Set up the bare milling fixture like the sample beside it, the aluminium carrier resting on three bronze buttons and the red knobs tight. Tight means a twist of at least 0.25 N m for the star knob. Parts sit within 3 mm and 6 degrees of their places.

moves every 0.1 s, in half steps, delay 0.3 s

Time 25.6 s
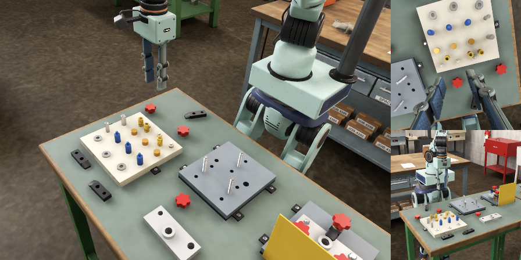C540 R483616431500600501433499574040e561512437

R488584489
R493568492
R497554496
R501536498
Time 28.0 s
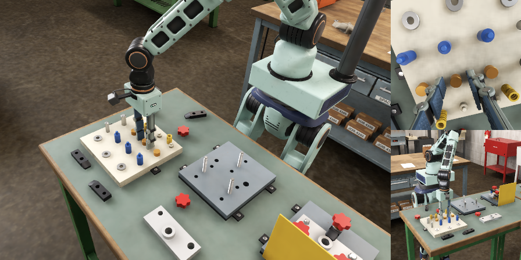C540 R476660427500600501434499575039e542532426

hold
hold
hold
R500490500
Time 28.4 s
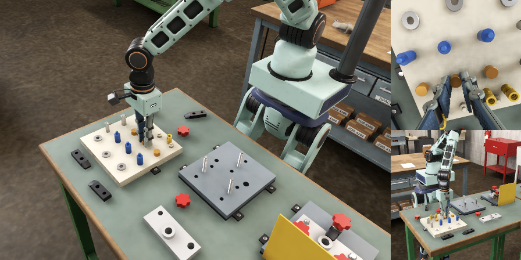C540 R476660427500600501434499575019e542532426

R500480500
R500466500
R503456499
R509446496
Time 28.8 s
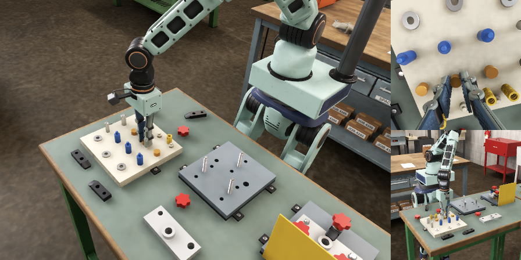C540 R476660427500600501434499575018e543531426

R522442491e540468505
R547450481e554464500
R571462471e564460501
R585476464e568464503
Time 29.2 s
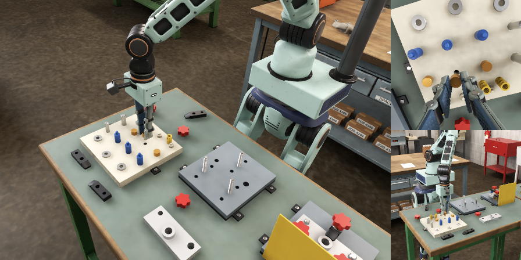C540 R477650427500600501434500575018e547526428

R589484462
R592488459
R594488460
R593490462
